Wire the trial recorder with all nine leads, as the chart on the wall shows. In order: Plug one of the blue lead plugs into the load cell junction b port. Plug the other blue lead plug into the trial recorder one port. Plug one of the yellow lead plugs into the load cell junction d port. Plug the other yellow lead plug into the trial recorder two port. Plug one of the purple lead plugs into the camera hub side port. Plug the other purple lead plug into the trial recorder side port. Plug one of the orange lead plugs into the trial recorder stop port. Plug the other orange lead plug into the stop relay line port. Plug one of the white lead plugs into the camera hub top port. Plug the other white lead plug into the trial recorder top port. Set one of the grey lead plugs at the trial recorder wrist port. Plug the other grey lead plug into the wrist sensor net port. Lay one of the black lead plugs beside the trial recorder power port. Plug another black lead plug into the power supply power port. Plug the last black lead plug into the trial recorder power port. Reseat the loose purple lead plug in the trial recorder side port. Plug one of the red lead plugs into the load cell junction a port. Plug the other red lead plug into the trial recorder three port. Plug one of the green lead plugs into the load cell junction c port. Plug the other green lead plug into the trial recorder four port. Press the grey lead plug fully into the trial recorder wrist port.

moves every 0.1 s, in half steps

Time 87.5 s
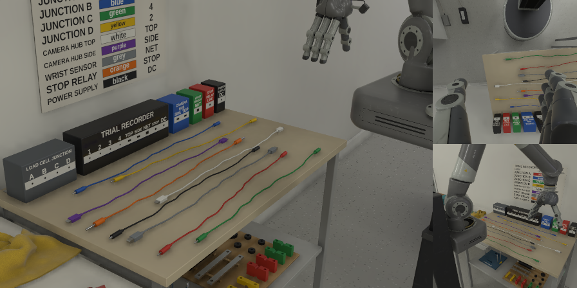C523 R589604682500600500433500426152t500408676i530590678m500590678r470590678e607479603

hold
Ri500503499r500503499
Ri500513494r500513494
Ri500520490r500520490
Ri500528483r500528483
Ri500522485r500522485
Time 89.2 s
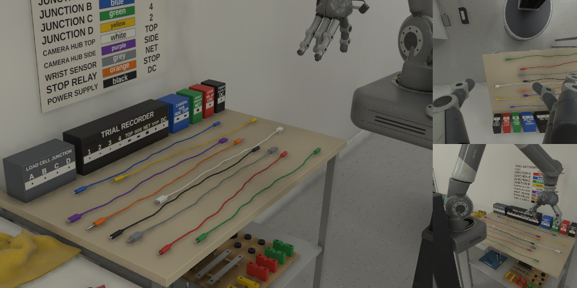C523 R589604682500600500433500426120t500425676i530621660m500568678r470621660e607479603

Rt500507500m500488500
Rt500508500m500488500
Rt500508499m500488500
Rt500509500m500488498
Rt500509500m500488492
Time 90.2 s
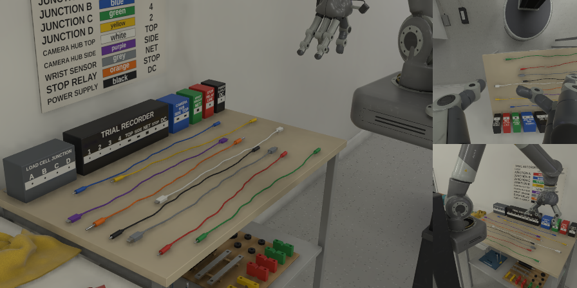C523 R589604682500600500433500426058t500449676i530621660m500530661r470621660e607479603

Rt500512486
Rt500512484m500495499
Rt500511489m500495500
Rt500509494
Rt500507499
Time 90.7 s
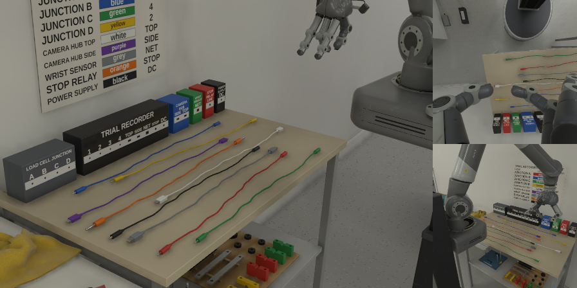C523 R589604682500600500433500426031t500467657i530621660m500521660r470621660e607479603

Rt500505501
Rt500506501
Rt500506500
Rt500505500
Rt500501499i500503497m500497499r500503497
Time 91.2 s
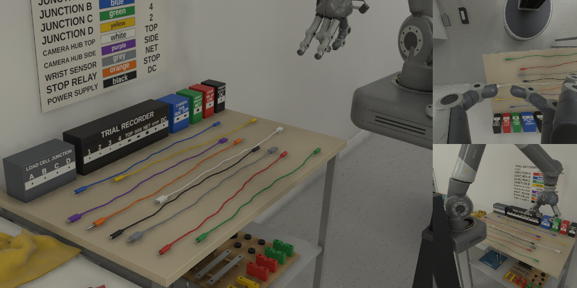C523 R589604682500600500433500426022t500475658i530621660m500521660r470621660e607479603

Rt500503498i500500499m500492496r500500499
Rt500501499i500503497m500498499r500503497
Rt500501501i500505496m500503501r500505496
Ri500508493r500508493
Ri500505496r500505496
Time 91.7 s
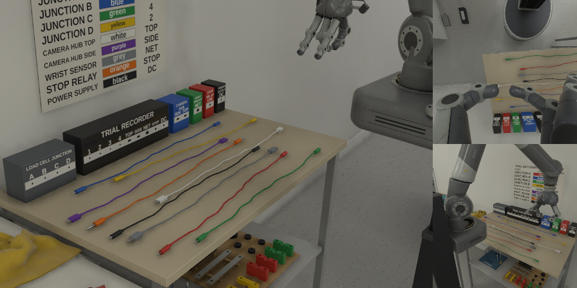C523 R589604682500600500433500426019t500477658i530623659m500519659r470623659e607479603

hold
B505500503
B518500511
B534501520
B545501527
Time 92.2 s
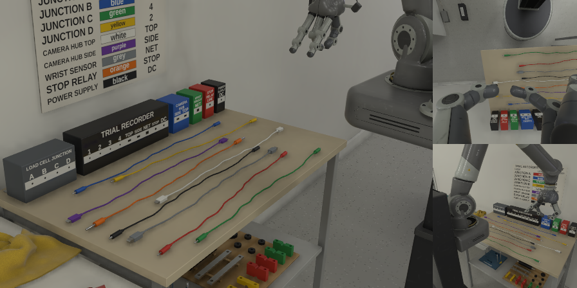C523 R580604685499600500435500424020t500477658i530624657m500520660r470624657e600479607

R492502503 B550501529
B547501527
B536501522
B520500513
R506498498
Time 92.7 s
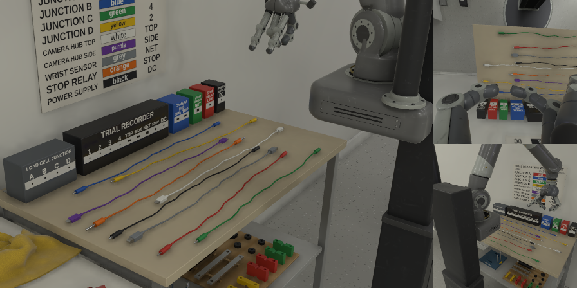C523 R551604694501600500442500418020t500477658i530624657m500520660r470624657e579479617

hold
hold
hold
hold
hold
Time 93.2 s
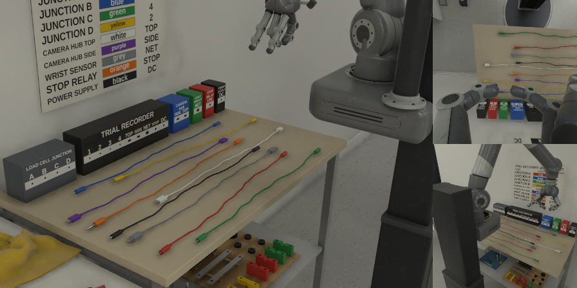C523 R552604694500600500442500418020t500477658i530624657m500520660r470624657e580479617

hold
R495504497501492502500
R484510490501484504500
R461522476504474507500
R438534461504466510500
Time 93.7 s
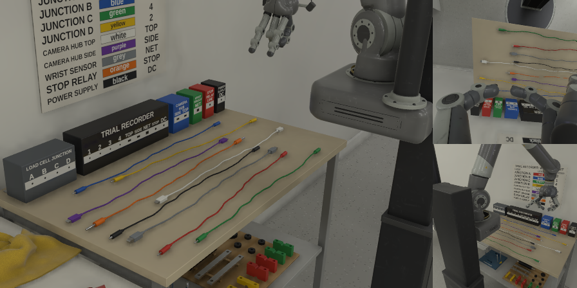C523 R548607692497600501452500412020t500477658i530624657m500520660r470624657e580479617

R423542453504462510500
R418544452504464510500
R420546453502468511500
R418546452501468510500
R418546452501470510500
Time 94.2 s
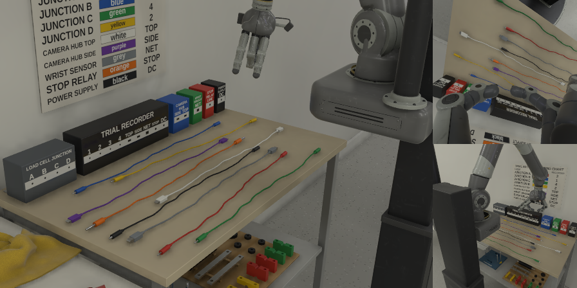C523 R526619679488599501483499401020t500477658i530624657m500520660r470624657e574481620

R418548452499472511500
R421546452499472511500
R421546452499470508500e476526539
R418548452498472510500e481532551
R418548454498474510500e482538555
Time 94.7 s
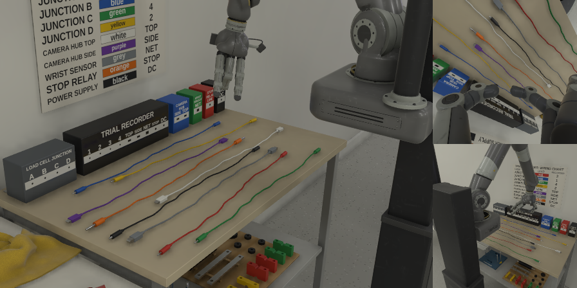C523 R504632665481598495511497401020t500477658i530624657m500520660r470624657e567488629

R418546454498474510500e478542554
R420546453498472510500e474548552
R420548453498472510500e467552550
R420548453495474510500
R420548453495474510500e460564545
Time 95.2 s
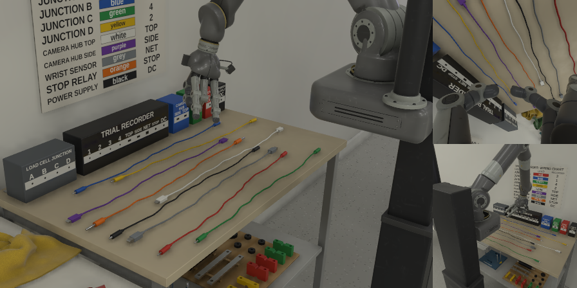C523 R483644653476596488534497406020t500477658i530624657m500520660r470624657e557501643

R420550453497474508500e457568539
R421550455497474508500e458572537
R421550455495474507500e456578535
R421552455495474507500
R422554456494474508500e457590527
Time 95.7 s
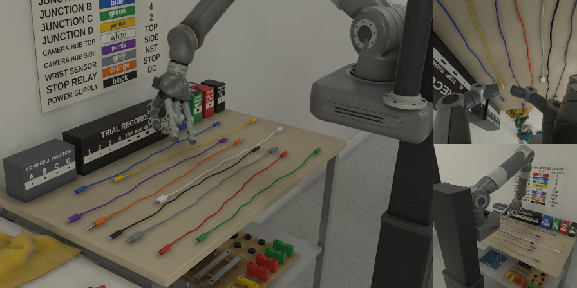C523 R459659638475594476559495420020t500477658i530624657m500520660r470624657e544522652

R423554453494474508500e459596523
R425554456495476507500e460602518
R431554460495478507500e461600510
R439552466494480505500e468600506
R458542476497488503500e475574498
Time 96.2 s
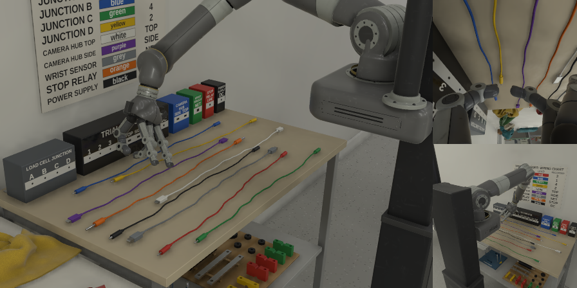C523 R440674626478591465577494436020t500477658i530624657m500520660r470624657e533550655

R478532487500496503500
R490514495
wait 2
R500500500500500500500
R500500500
hold
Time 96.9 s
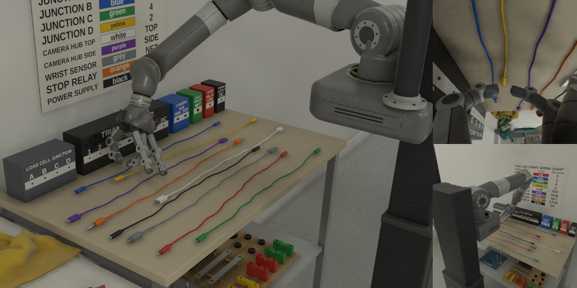C523 R436678624477590464578495438020t500477658i530624657m500520660r470624657e531556654

hold
R498506494t500499500m500501501
R492516488499502498500
R487528482497504497500m500501500
R486534478
R490536485499502498500
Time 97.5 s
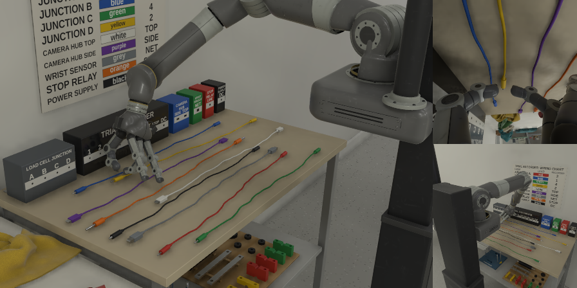C523 R434683620478590463577493436022t500476658i530624657m500521660r470624657e527560652

R496534493
R500524500
R500514500
Rt500504501m500495500
hold
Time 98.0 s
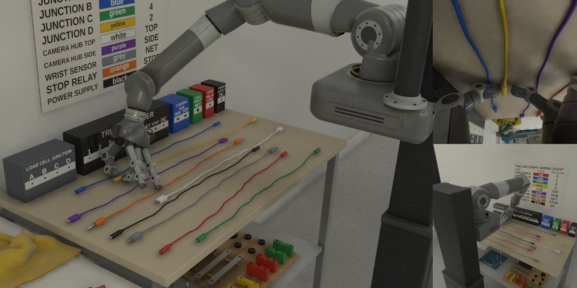C523 R433688620478590463576493436020t500478656i530626656m500521660r470624657e526564651

Rm500495500
Rt500503501m500495500
Rt500497501m500495500
Rm500495500
Rm500495500
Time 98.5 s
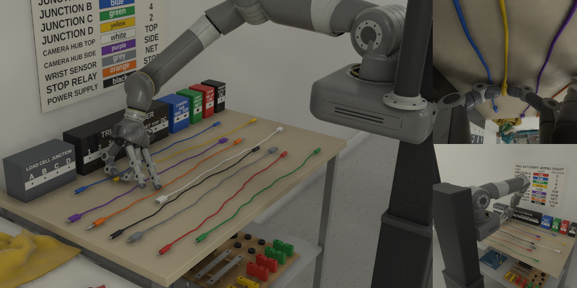C523 R433688620478590463576493436010t500479656i530626656m500513660r470624657e526564651

Rm500495500
Rt500498502m500495500
Rm500499500
Rt500503501i500497503m500496498r500498501
Ri500495504r500496503
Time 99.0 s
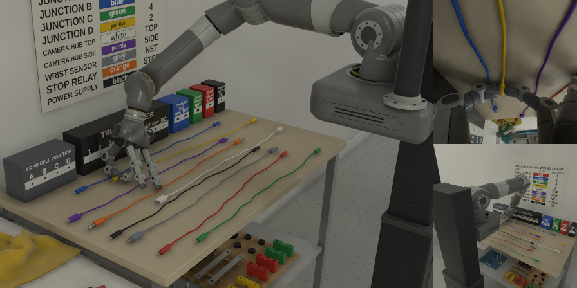C523 R433688620478590463576492436007t500479656i530626656m500509660r470624657e526564651

Ri500494505m500495498r500494505
Rt500504500i500494506m500495497r500495504
Ri500493506m500494497r500494505
Rt500505499i500493506m500493496r500493505
Ri500492506m500492496r500492505
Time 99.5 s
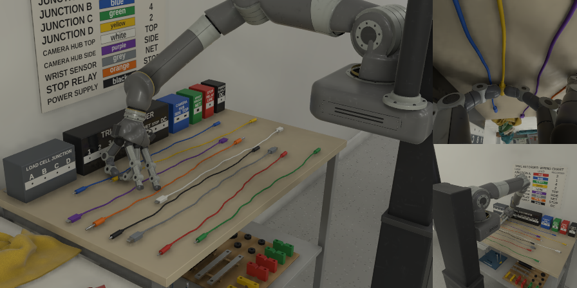C523 R433688620478590463576492436005t500480656i530622659m500508660r470615664e526565651

Rt500506499i500492506m500491495r500493505
R503508497r500494504
R503504497t500507498i500492506m500490494r500495503
R503498497m500489494r500495503
R503490497t500508497i500492506m500488493r500495503
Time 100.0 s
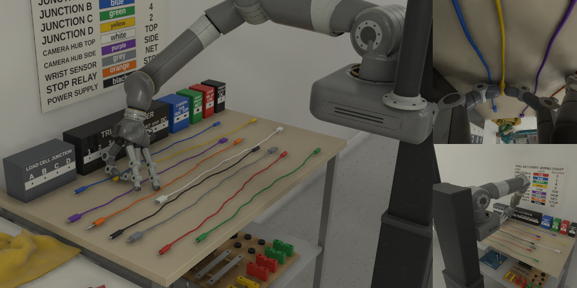C523 R433687620479590463576492436005t500480657i530619662m500508660r470606670e526564651

R500482500i500492506m500487492r500495503
R498472501t500508497i500492505r500495503
R500472500t500506498i500492505m500490495r500494503
R502478499t500505498i500492505m500492495r500494503
R500488500i500492505m500492495
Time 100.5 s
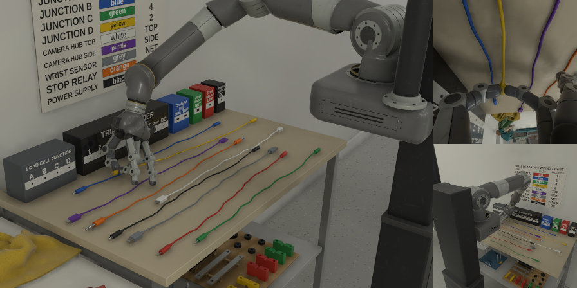C523 R433681619478590463576492436004t500481658i530606670m500508661r470598675e527559652

R500496500i500492505r500497501
Ri500492504
hold
hold
R505492490i500497501
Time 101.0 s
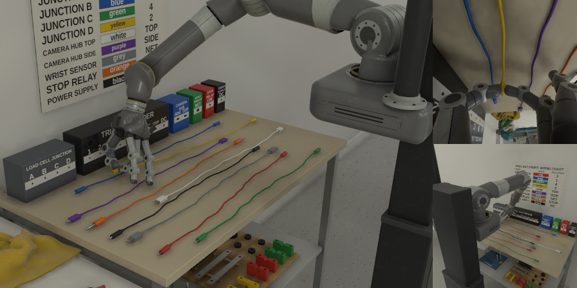C523 R433681619478590463576492436004t500481658i530596675m500508661r470595676e527559652

R512484477500498500500
R523482453500494500500
R535486430500490500500
R540494418500490500500
R543502415500490500500
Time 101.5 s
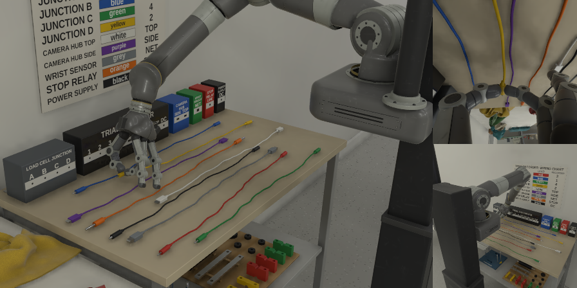C523 R441677605480590462580493441004t500481658i530594676m500508661r470595676e527551650

R543506415500488500500
R540510415499488498500
R540518415499488498500
R541526419500490500500
R535534433500492500500
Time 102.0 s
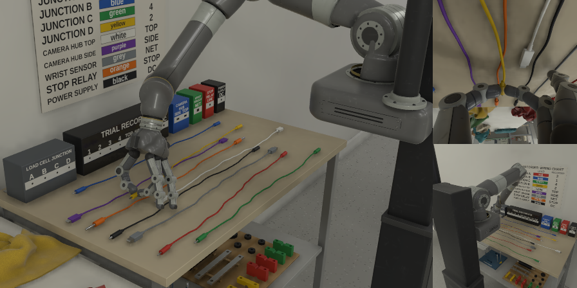C523 R452682582484590460586492449004t500481658i530594676m500508661r470595676e522547643

R525536449
R515534471m500491495
R510536484t500506497m500489494
R508532491t500507497m500488493
Ri500498502m500487493
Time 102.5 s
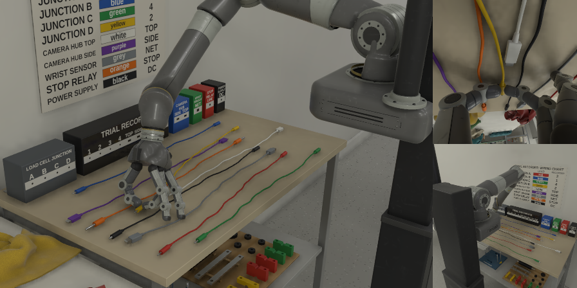C523 R455686576491590458587487452004t500481658i530599673m500508661r470595676e519551640

Rt500505498i500501500m500493495r500508496
Rt500499499i500511494m500505497r500517491
R505520496t500496500i500519488m500512499r500525485
Rt500495501i500513491m500514500r500517489
Rt500494501i500508494m500510501r500514489
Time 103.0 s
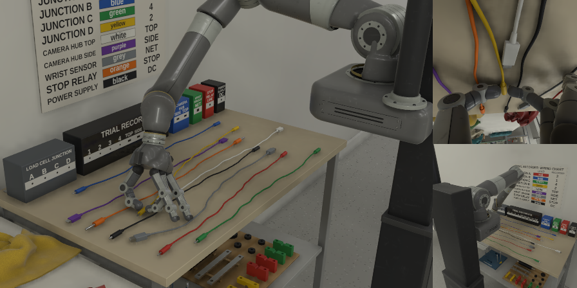C523 R456688575488590459587489451014t500480656i530619662m500518660r470617663e519551639

Rt500494502i500510491m500504500
Rt500494503i500510491
Rt500494504
Ri500499500
Rt500493505i500496504
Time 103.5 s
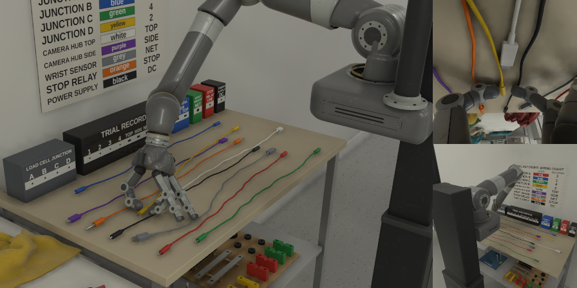C523 R456688574485590460587493451020t500478655i530629653m500521660r470625657e518550638

Rt500493505
Rt500493505i500497503
R498506504t500493505i500496503
R497494503t500493506i500496503
R494478505500502500500i500496503
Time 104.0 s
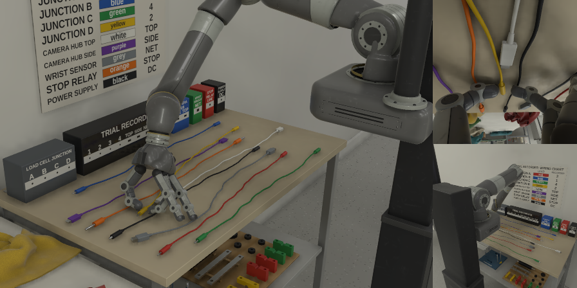C523 R456687574485590460587493451024t500475659i530625657m500521660r470625657e519549638

R478456514500512500500i500498502
R458440525500522500500t500502498i500501499
R436446537500532500500t500504497i500502499
R420464545499540498500t500505497
R413478549499542498500
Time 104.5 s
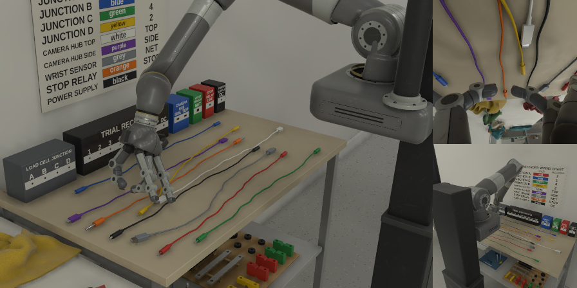C523 R443675582477590464572492432024t500474659i530625656m500521660r470625657e520540636

R413486552500540500500t500502499
R411492553501540502500
R411500550501542502500
R416512549501540502500
R426522543501536502500
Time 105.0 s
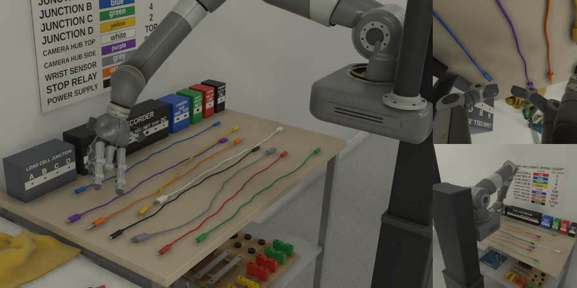C523 R418674596465591475541491409022t500476658i530625657m500521660r470625657e514545629

R450526530501524502500
R473524515501512502500
R492516507
hold
hold
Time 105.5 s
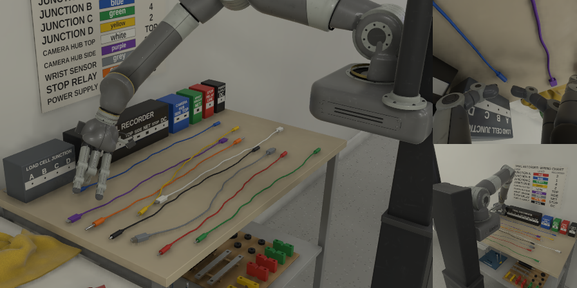C523 R411679600462591480530492405022t500476658i530625657m500521660r470625657e511551625

hold
hold
R500500500
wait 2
R498502501499504498500
R496504501496508498500
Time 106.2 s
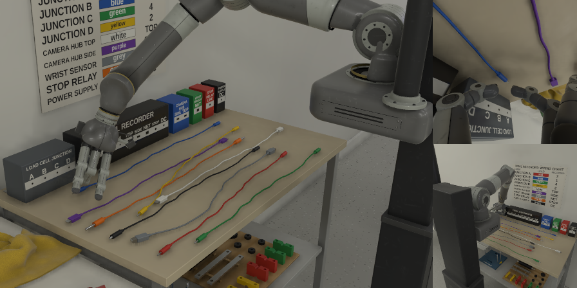C523 R411679601462591480528491405022t500476658i530625657m500521660r470625657e510551625

R493508501490514498500
R491512502486518496500
R491516502485520497500
R489516502483522499500e498526507
R493524501489516499500
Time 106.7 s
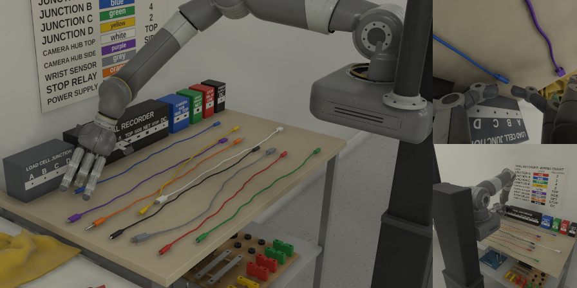C523 R408683601461589475511478403022t500476658i530625657m500521660r470625657e510557626

R496530501494508500500
R500528500
R501516502
R509512495500494500500
R515512490498490501500
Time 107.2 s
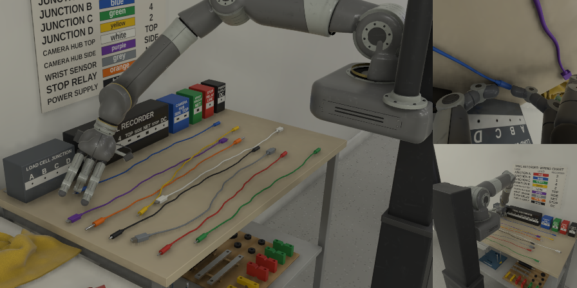C523 R408687601460588475512478403021t500477657i530625657m500521660r470625657e510561626

R522510486497488500500t500499501
R527510485497486497500t500499501
R525510483496484498500
R525510483496484498500
R527510485497484497500t500499501
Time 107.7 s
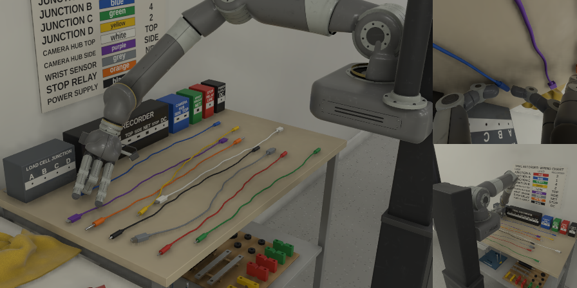C523 R414687598464588470525478406021t500477657i530625657m500521660r470625657e512561630

R525510483497486497500
R524510485496486498500
R521510487497488500500t500499502
R515510490
R509510492497498497500
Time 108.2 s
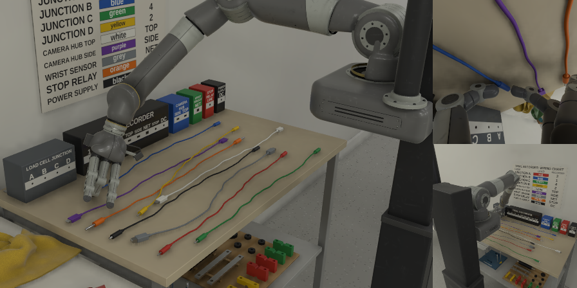C523 R417687595467588467533478408022t500476657i530625657m500521660r470625657e513560633

hold
hold
Rt500498502
R505508496
R505498496
R506486498497498500500t500499501
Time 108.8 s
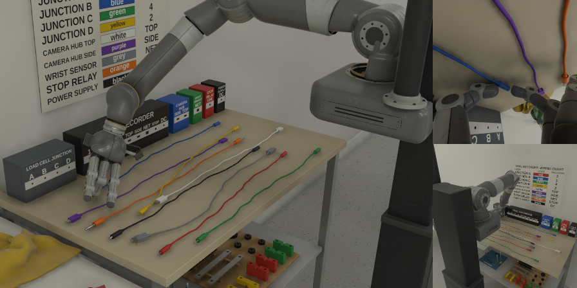C523 R418686595468589466533477409022t500476658i530625657m500521660r470625657e513560633

R505470503501486502500t500502499i500499501m500497499r500498502
R506460510507472505500t500505497i500495504m500493497r500494505
R508470512511460506500t500501499i500500499m500500501r500500499
R509486513512454508500i500502498m500502501r500502498
R509496513511454509500t500499501
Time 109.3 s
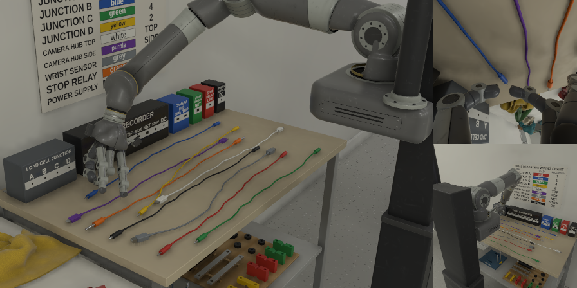C523 R420679597473589464559486420018t500478657i530623658m500519660r470623658e516557637

R509498513509460508500
R508502509505470506500
R504504505504482505500
R501504502
R502500499500498500500
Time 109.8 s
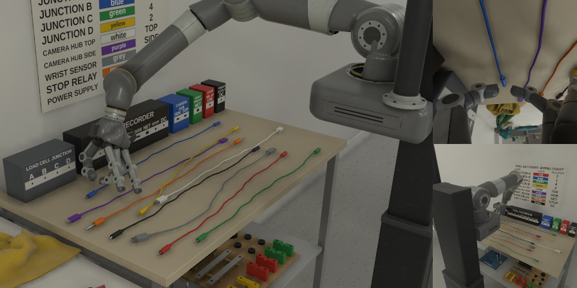C523 R422680599477590463577493436020t500477658i530625656m500521660r470625657e517560639

hold
hold
hold
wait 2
R497504500501496502500
R496510498501492502500
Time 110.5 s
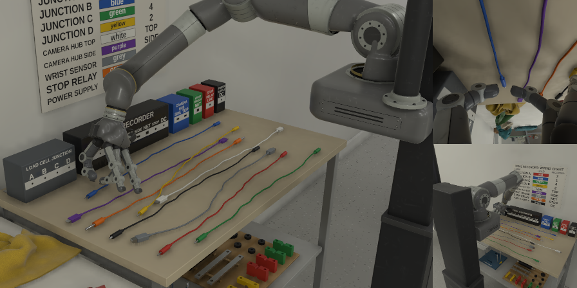C523 R422680599478590463578494438020t500477658i530625656m500521660r470625657e517561639

R495520497503486500500
R492526499503482500500
R493532498501486502500
R494534500501492502500
R499528498
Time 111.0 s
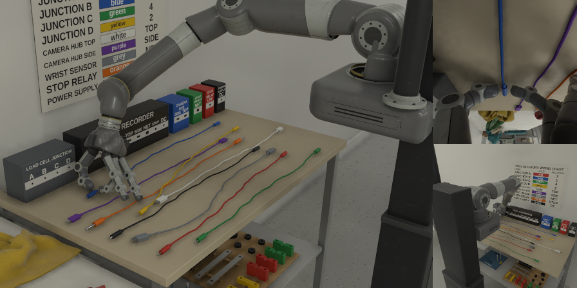C523 R420687599482591462585495448020t500477658i530626656m500521660r470625657e514570635

R500518500i500499501
R503516500
Ri500496503
Rt500499502i500496504
Ri500495505
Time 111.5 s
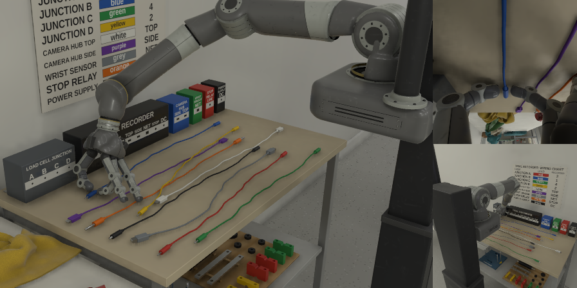C523 R419688599482591462585495448019t500478656i530628654m500521660r470625657e514571634

Rt500498503
R504514499i500494505
Rt500498503i500494505
Rt500498503i500493506
hold
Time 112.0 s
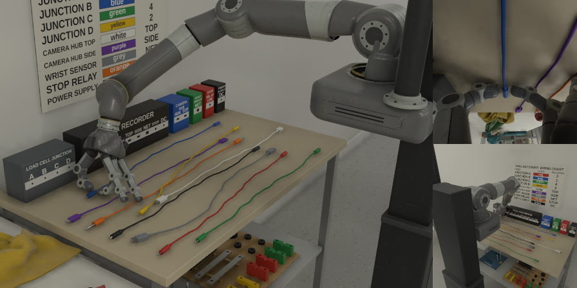C523 R420688599482591462585495448020t500478657i530627655m500521660r470625657e514571634

R503514500t500498503
R503506500i500492507
R503496500t500498503
R504478502t500498503
R504462505t500499502i500494505
